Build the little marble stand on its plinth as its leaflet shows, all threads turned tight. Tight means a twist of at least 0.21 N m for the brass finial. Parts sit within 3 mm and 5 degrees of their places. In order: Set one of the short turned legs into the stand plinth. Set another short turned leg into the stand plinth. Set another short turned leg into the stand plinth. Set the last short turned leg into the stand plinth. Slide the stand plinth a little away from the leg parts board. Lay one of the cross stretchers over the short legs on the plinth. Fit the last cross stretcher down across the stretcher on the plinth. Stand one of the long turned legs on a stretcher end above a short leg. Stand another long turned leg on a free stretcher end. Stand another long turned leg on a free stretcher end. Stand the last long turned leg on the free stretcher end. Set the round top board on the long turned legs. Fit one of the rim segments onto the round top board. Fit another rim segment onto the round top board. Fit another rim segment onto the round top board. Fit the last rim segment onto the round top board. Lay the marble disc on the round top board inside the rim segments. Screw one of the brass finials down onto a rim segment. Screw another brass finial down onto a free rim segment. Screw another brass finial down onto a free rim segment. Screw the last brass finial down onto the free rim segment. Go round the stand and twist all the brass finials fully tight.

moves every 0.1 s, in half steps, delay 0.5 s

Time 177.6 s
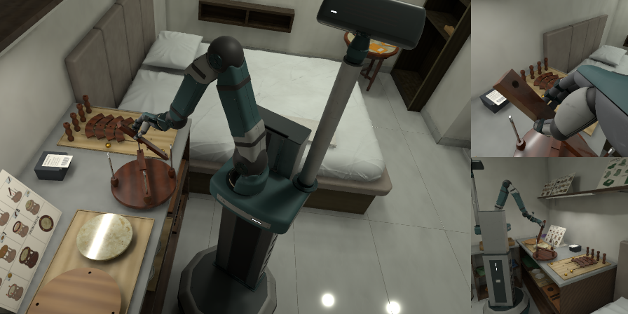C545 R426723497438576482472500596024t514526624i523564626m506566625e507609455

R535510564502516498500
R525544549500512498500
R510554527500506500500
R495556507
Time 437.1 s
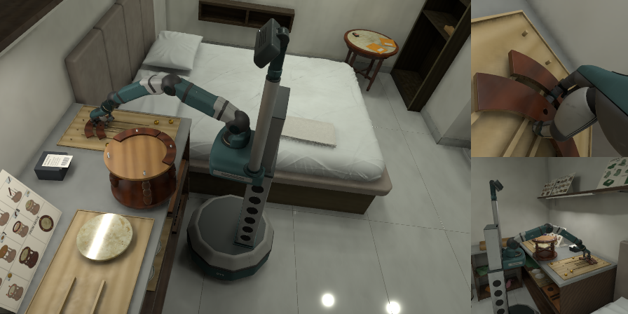C545 R349810602501599516400500508020t514522624i518571625m506544568e452716573

R509436489t505529491m500501498
R520422471500496500500
R534418451500494500500
R544420436500492500500
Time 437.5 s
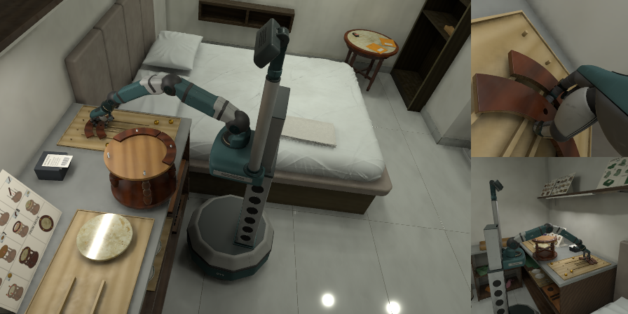C545 R349808602501599516400500508020t514523624i518571625m506544565e452715573

R549424431500492498500
R551426429500490498500
R549426429500490498500
R549426427500490498500
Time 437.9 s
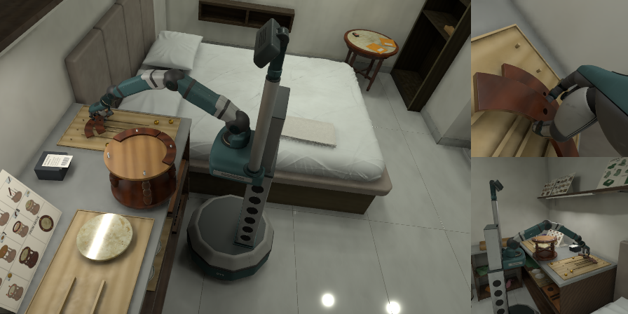C545 R352796597501599516400500506020t515523624i518571625m506545563e458701570

R549426427500490498500t505529491
R549426427500490498500
R551426427500488498500
R550426425500488498500
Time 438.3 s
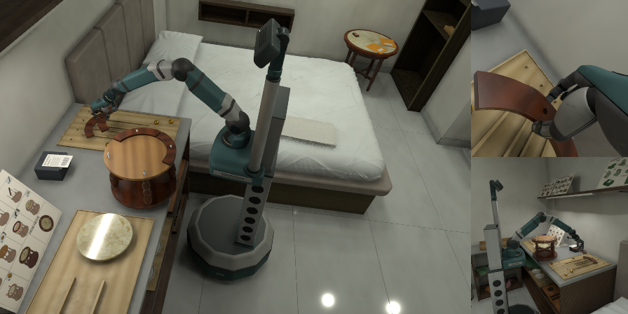C545 R362780583499599516400499500020t516522624i518571625m506545563e469685562

R548426423500488498500
R548428425500488498500
R550428425500486498500
R552432420500484500500
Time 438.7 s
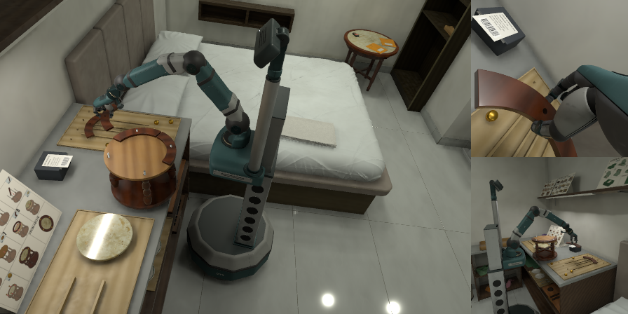C545 R372764569498599516400499492021t517522624i518571625m506545563e482673556

R555440416500484500500
R559452411500482498500
R560462407500482498500
R562476405500480498500
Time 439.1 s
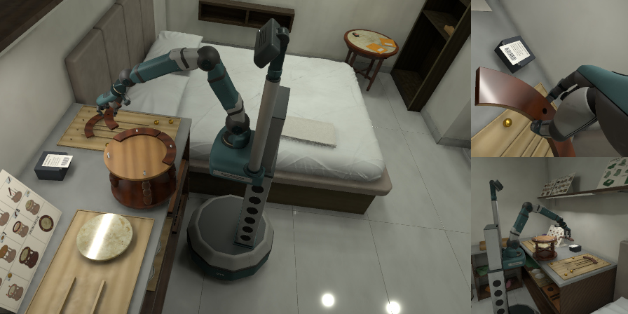C545 R382749554497599516402500483021t518522624i518571625m506545563e496665551

R563486403500478498500
R565496400500476498500
R565502400500476498500
R567506398498476498500
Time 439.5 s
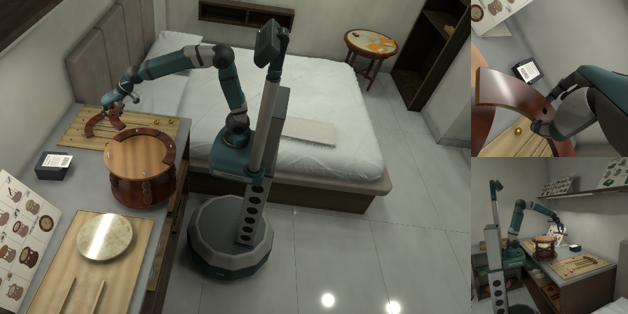C545 R394738537495599515404500471021t518522624i518571625m506545563e509661549

R567508398498474500500
R567508398500474500500
R567508400500474498500
R567508400500474498500
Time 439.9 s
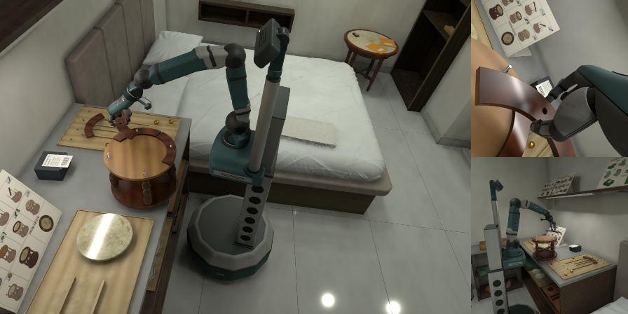C545 R407736519493599515410500456021t518522624i518571625m506545563e518659548

R567508400498474498500
R561506411498476500500
R549504427500480500500
R535504447500486498500
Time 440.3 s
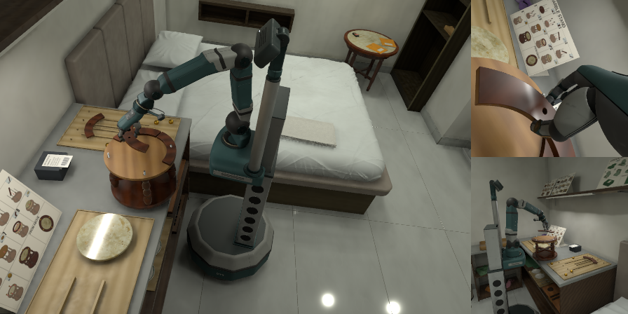C545 R420737499490599513420500440021t518522624i518571625m506545563e523659548

R523504465500492498500
R513500480498496500500
hold
hold
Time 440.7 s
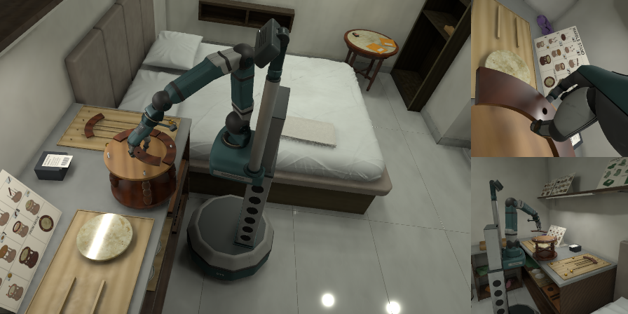C545 R432738482488599511431500427021t518522624i518571625m506545563e525659547

hold
hold
hold
R500510500
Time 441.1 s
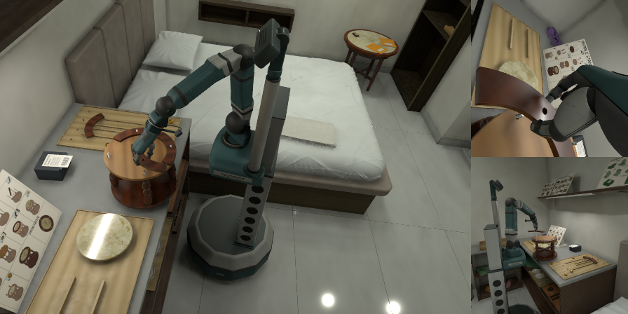C545 R436739476488599510436500424021t518522624i518571625m506545563e524659547

R500520498
R498536498
R498544500
R498540502
R500526502
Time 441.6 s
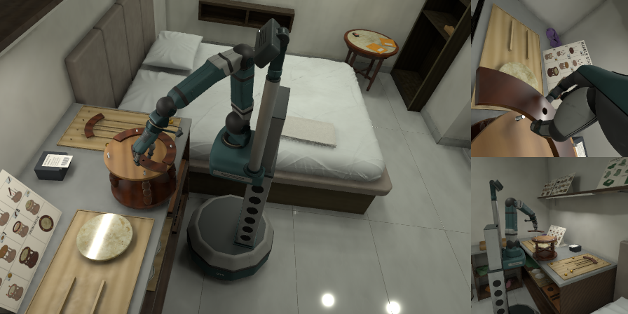C545 R436739476488599510436500424021t518522624i518571625m506545563e524659547

R500512500
R502504500
hold
hold
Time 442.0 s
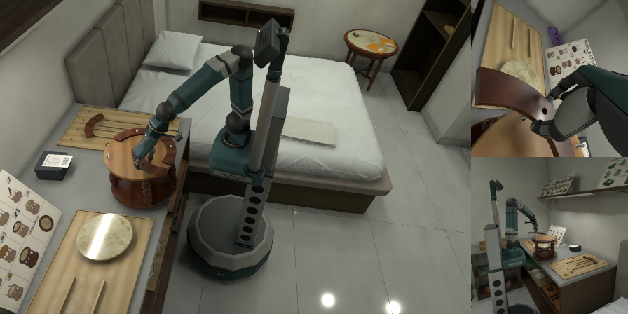C545 R436747476488599510436500424021t518522624i518571625m506545563e522659545

R500500500
R500502500
R498504500
hold
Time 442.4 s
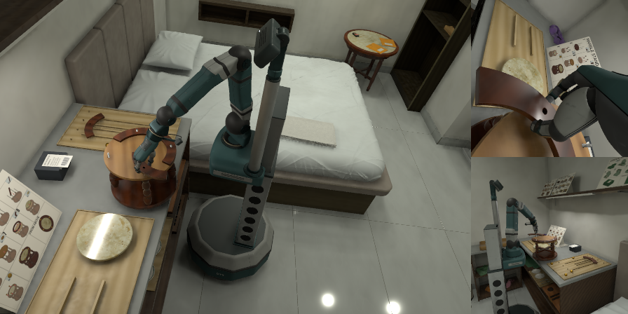C545 R436749476488599510436500424021t518522624i518571625m506545563e521659544

R500504502
R500506502
R500508500
R500510500
R500510500
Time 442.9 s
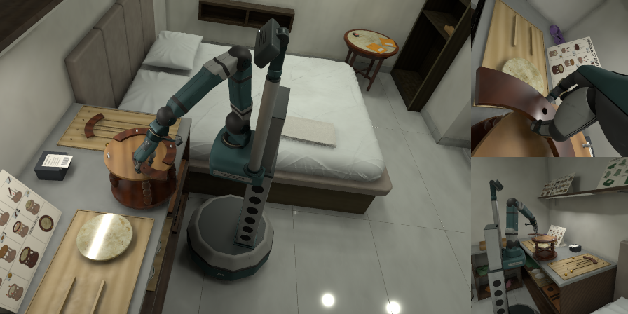C545 R436750476488599510436500424021t518522624i518571625m506545563e521659544

R500510500
R500510500
R500510500
R500510500
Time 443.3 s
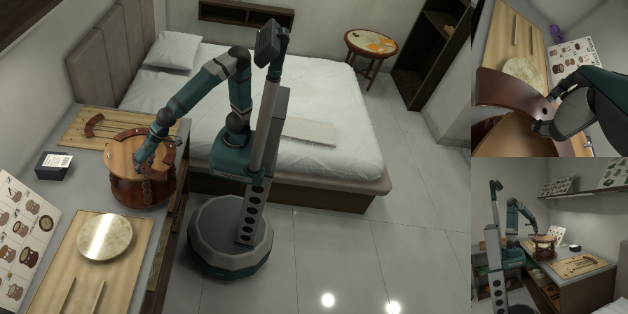C545 R436751476488599510436500424021t518522624i518571625m506545563e520659544

R500510500
R500510500
R502510502
R502508502
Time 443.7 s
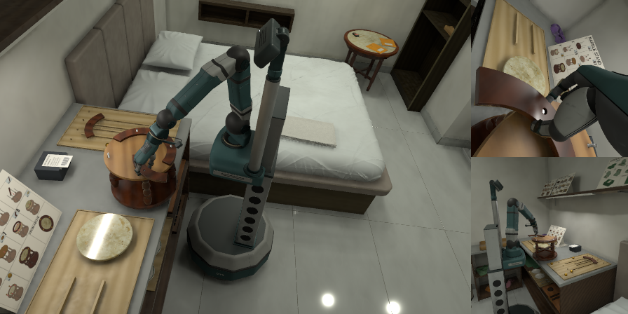C545 R436754476488599510436500424021t518522624i518571625m506545563e519660543

R500504500
R500502500
hold
R500500500
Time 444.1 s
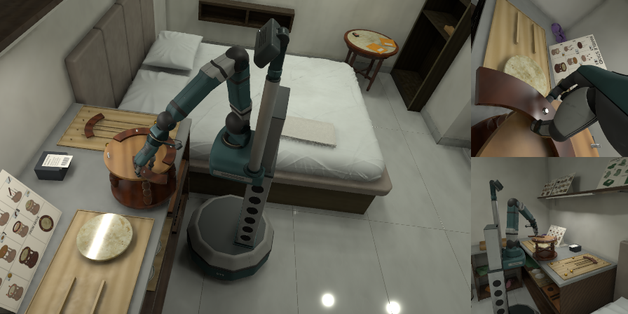C545 R436756476488599510436500424021t518522624i518571625m506545563e518660542

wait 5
Rt502520495i501481495
Rt500505499i500495499
Rt500498500i500501500
Rt500497500i500504500
Rt500492500i500507500m500500501
Rt499492500i499509500m500499505
Rt497493500i498505500m500498507
Ri498501500m500498508
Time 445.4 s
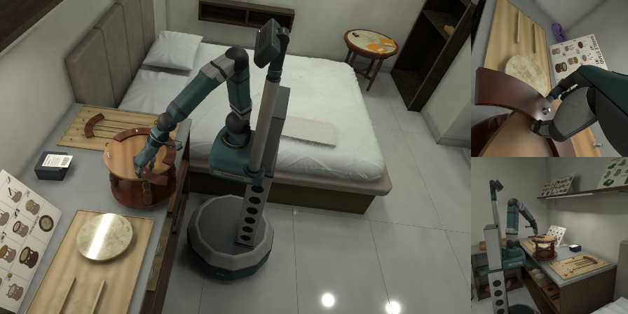C545 R436756476488599510436500424022t518521624i518572625m506545563e518660542

R500496500t498501500m500500506
R500488500m500501504
R498478502498502500500m500501503
R497468510494506503500
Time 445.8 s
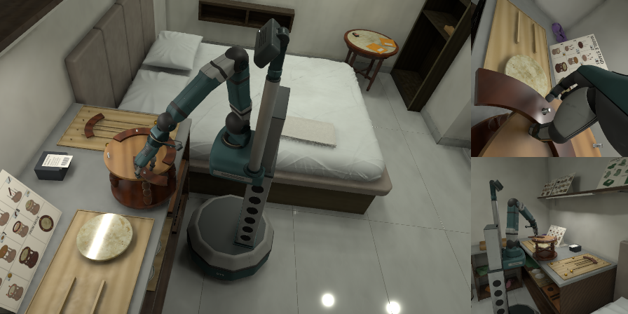C545 R436756476488599510436500424033t517514624i517580625m506544565e518660542

R494464519489510506500t500501500
R492472529483516510500
R489484536478520513500
R487492540474522516500
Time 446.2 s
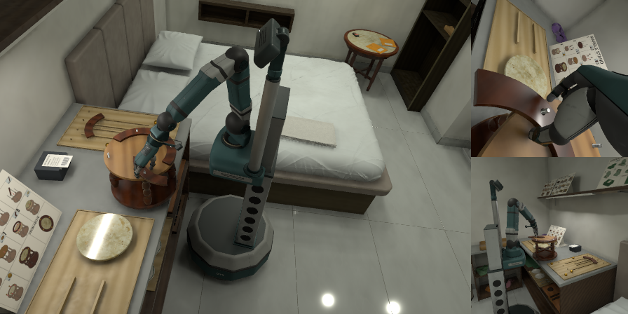C545 R436755476488599510435500424033t515513624i515579625m506543573e519659543

R485494540474524516500
R485494540474522516500
R487500538476520513500
R488514532481516511500
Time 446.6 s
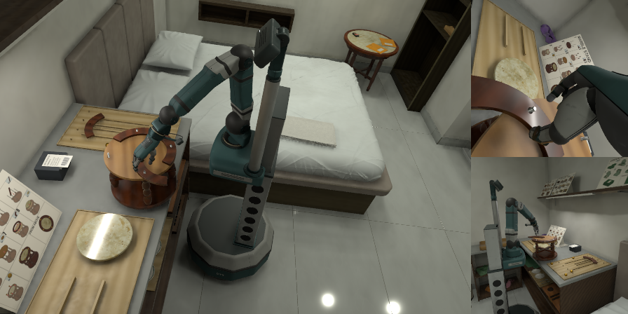C545 R435749480483599502429489430032t515514624i515579625m506544574e525659548

R491528521487510508500
R491530511493506505500
R493524505
R488514502
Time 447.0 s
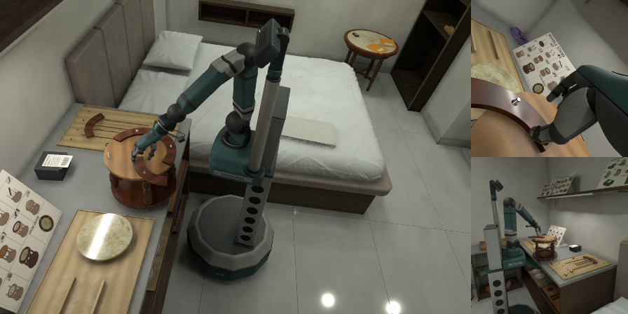C545 R431747487472595486421469447032t515514624i515579625m506544574e530659551

R476506499502502500500
R457500496500504500500
R446500489
R444500477
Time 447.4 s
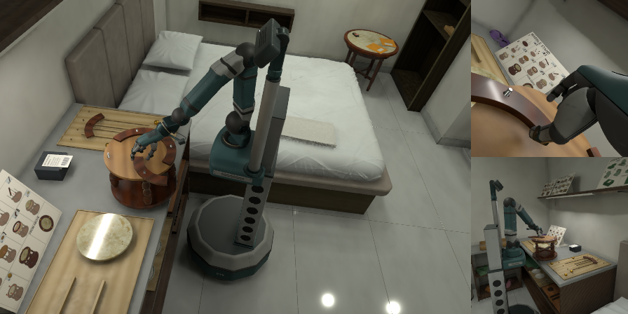C545 R429752490466592480420461455032t515514624i515579625m506544574e527659550

R449500467500498500500
R461498465
R474498469500496502500
R485500478
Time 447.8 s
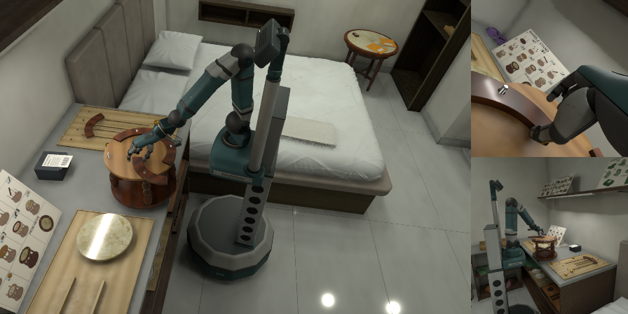C545 R422753489466592481419461457032t515514624i515579625m506544574e521659546

R490500483500498500500
R494500487
R496500488500498500500
hold
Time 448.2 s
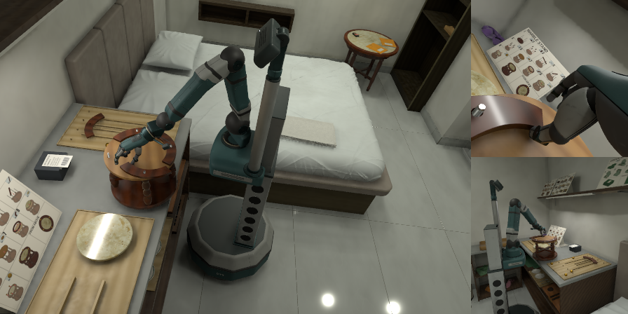C545 R414753483466592481419461456032t515514624i515579625m506544574e513661542

hold
hold
R503494506
R502486514500502500500
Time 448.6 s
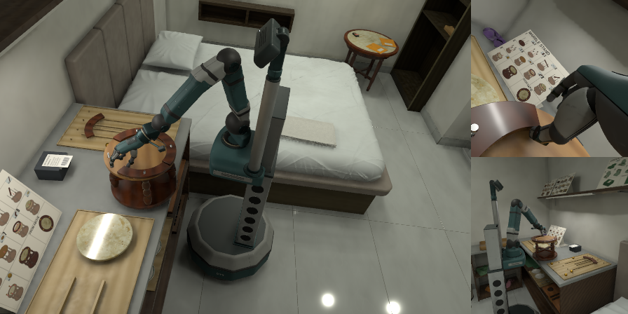C545 R412753479466592481420461454032t515514624i515579625m506544574e510661540

R497468523500504500500t500505500i500495500m500500499
R486454532502506500500t500503500i500498500m499500500
R467462555504512497500t500506499i500494499m500500499
R450478579505518495500t500499500i500501500m500500501
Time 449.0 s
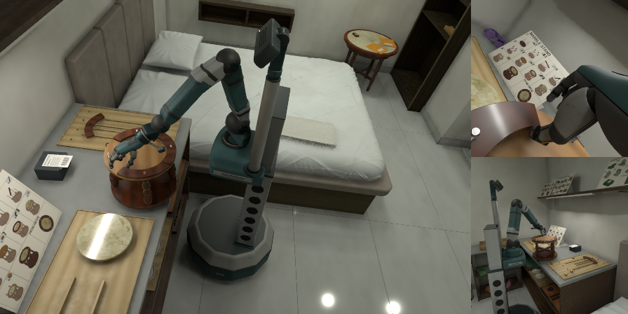C545 R412753479466592481420461454032t515514624i515579625m506544574e511661540

R440492593507520495500t500499500i500501500
R439498597507520495500
R437508599507520495500
R437518601507520493500
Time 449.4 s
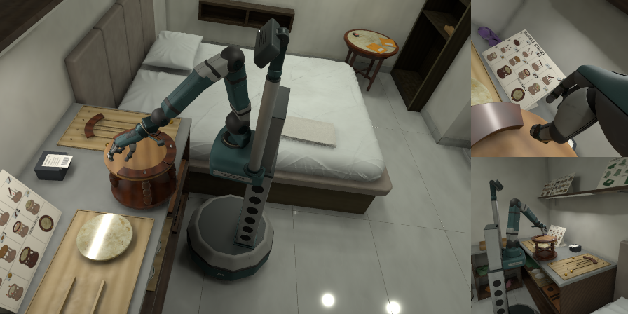C545 R409746486466593484418462458027t515518624i515576625m506544574e515660544

R439528599507518493500
R440534597507518495500
R440542597505516495500
R442548595505516495500
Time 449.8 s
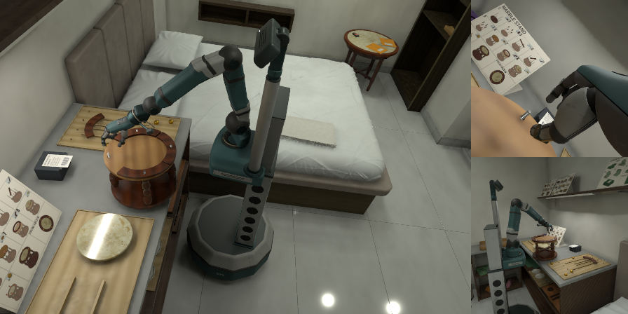C545 R397745505468594493411467468028t515517624i515577625m506544575e511661545

R442550593505514493500
R444552592505514493500
R444552592505514493500
R444552592505514495500
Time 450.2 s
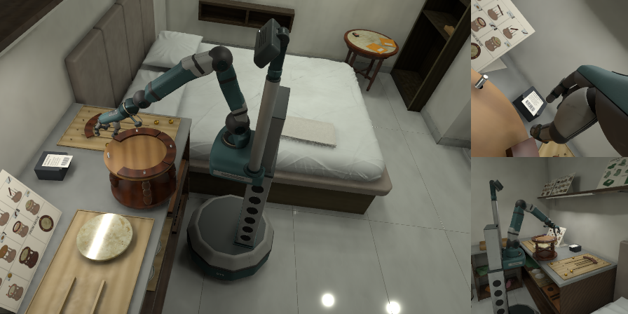C545 R384752524472596500406473479028t515517624i515577625m506544575e500664546

R444550592505512495500
R446552592503512494500
R446552592503512494500
R444552590503510495500
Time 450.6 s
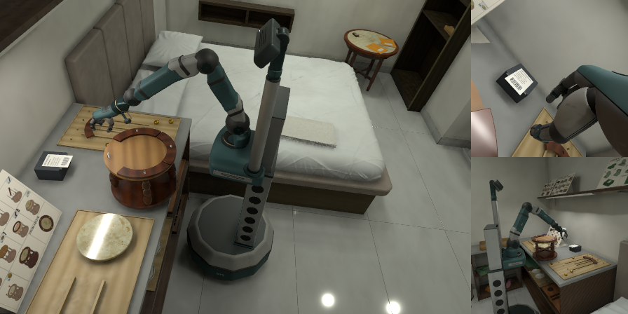C545 R373762543478597506403479488028t515517624i515577625m506544575e486670549

R444552590503510495500
R446552590503510494500
R446552590503508494500
R446552590503508494500
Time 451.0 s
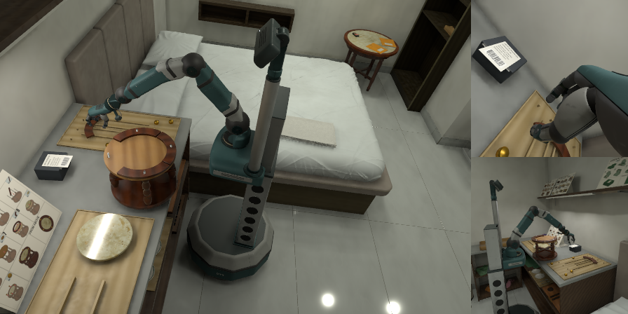C545 R361773561484598510401484496028t515517624i515577625m506544575e473680555

R445550588503508494500
R445550586501506494500
R452544577501506496500
R460538564502504498500
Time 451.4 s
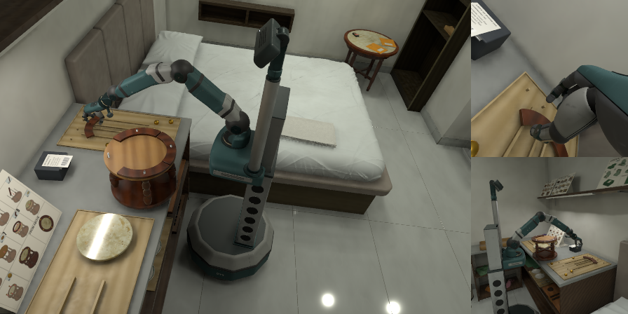C545 R349785581491599513401490503028t515517624i515577625m506544575e461694562

R474524544502502498500
R484516528
hold
R497502505
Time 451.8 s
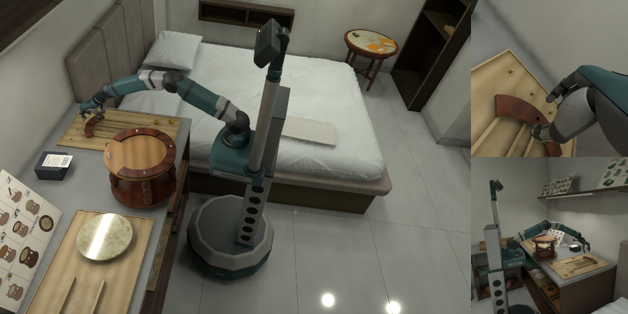C545 R339794596496599514400495507028t515517624i515577625m506544575e452714570

R498500500500500502500
R500500500
hold
hold
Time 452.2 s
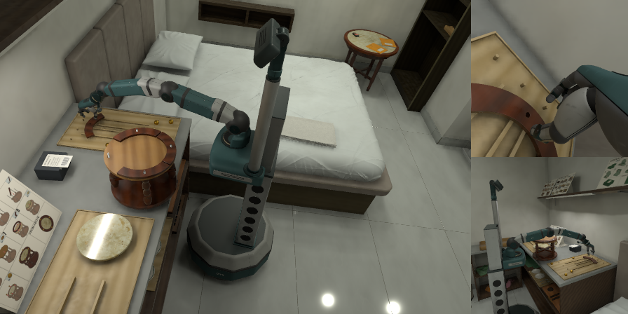C545 R335797603498599515400496508028t515517624i515577625m506544575e449726573

R500508500
R498518500
R498532498
R496540499
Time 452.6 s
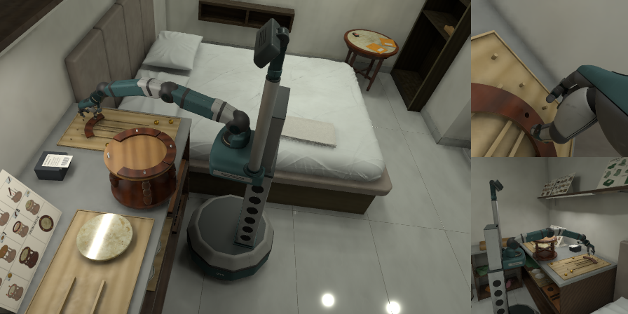C545 R335797603497599515400495508028t515517624i515577625m506544575e449726573

R498542498
R498538500
R498528500
R500520500
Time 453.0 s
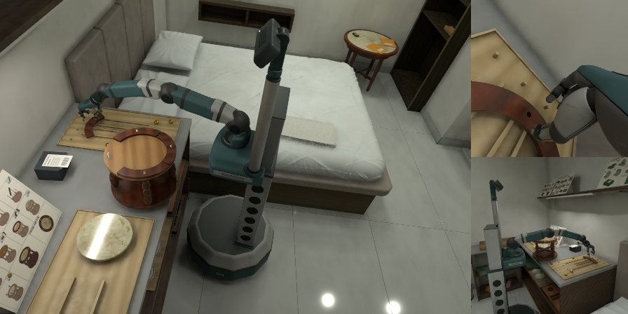C545 R335801603497599515400496508028t515517624i515577625m506544575e448728573

R500510500
hold
hold
Rt500505500i500495500
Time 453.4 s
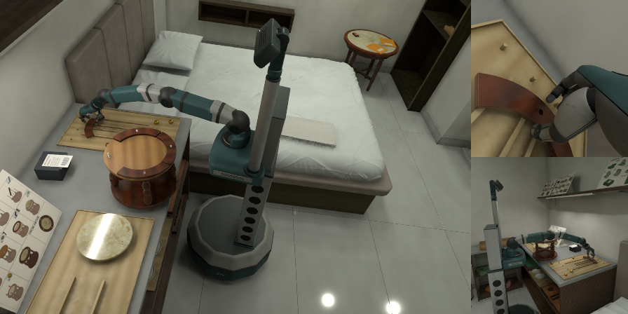C545 R334809603497599515400496508028t515517624i515577625m506544575e447735573

hold
Rt500505500
Rt500501500i499500500
Rt501510498i501490498m500500498
Rt502521495i503479495m500500497
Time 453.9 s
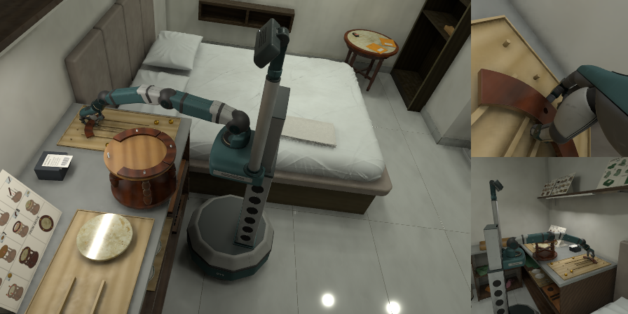C545 R334810603497599515400496508027t515518624i515576625m506544575e447735573

Rt503529491i504470490m500500497
Rt502528491i503472491m500500497
Rt502529491i503471490m500500497
Rm500500497
Rm500500497
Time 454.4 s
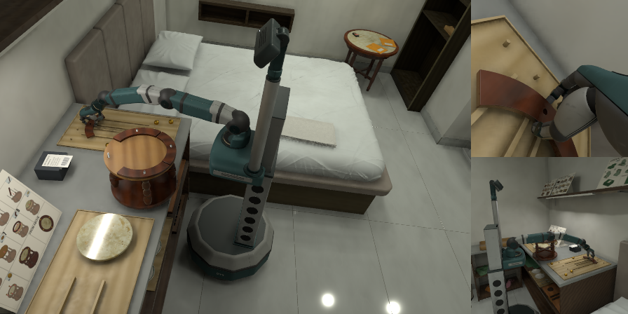C545 R334810603497599515400496508021t515522624i516572625m506544572e447735573

Rm500500497
hold
Rm500500497
R500490500
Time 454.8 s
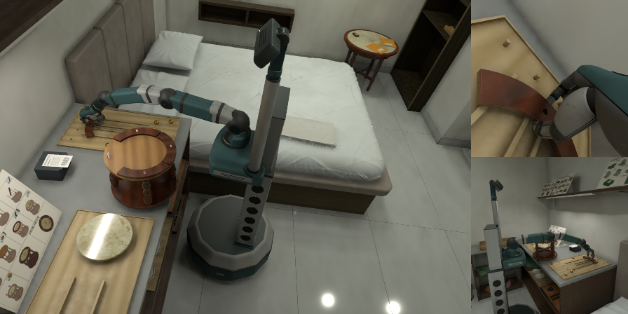C545 R334810603497599515400495508020t515522624i515571625m506544569e447735573

R502476498
R503452494500498502500m500501498
R510432485
R523424461500496500500
R538428434498494498500
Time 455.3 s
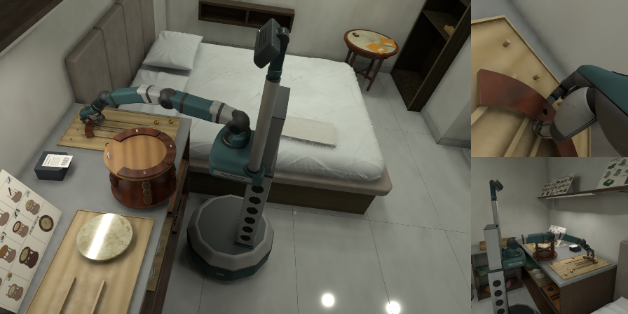C545 R334809603497599515400496508020t515522624i515571625m506544565e447735573

R546432419498492498500
R549436413498492500500
R551440412498492498500
R550440410498490498500
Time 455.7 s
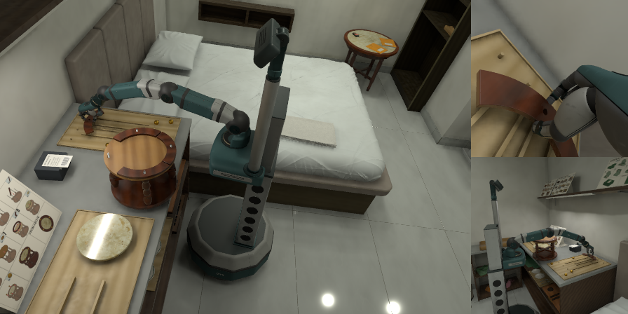C545 R337797599496599515400495507021t515522624i515571625m506545563e450720571

R550440410498490498500
R550438410498490498500
R550438408498490498500
R548440409498488498500
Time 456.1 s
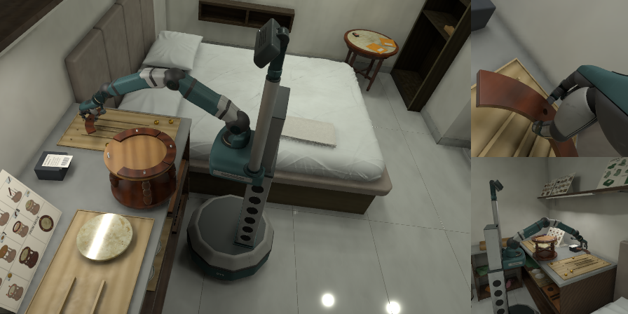C545 R348782580494599514400494500021t515522624i515571625m506545563e458698564

R548440409497488496500
R550440408497488496500
R550438408498488498500
R550440408498486498500
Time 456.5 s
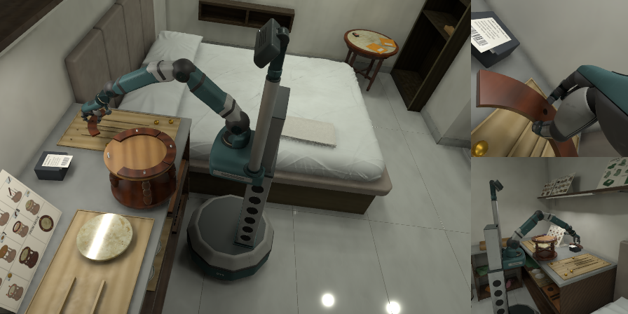C545 R357771564493599512400494493021t515522624i515571625m506545563e469684556

R550442406498486498500
R550446404498486498500
R551450402498484498500
R553456400498484498500
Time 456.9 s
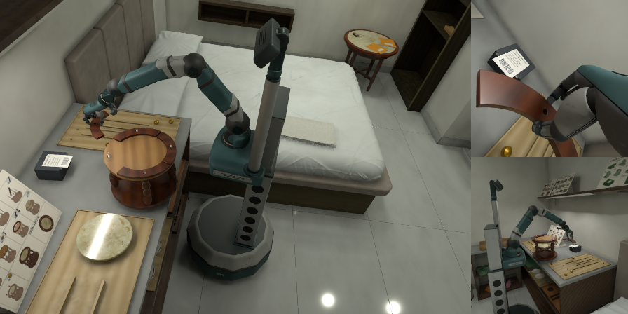C545 R367759546493599510401494485021t515522624i515571625m506545563e481674550

R555466398498484498500
R556476395498482498500
R555486400497482496500
R550494408498484498500
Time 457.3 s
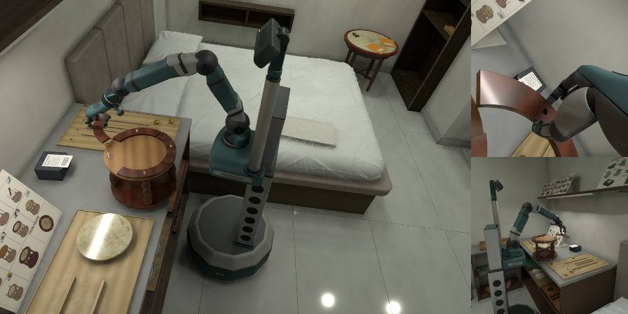C545 R379747524492599508404494473021t515522624i515571625m506545563e492667545

R537512430498488498500
R524528452498492498500
R513534474t501529491
R507530489
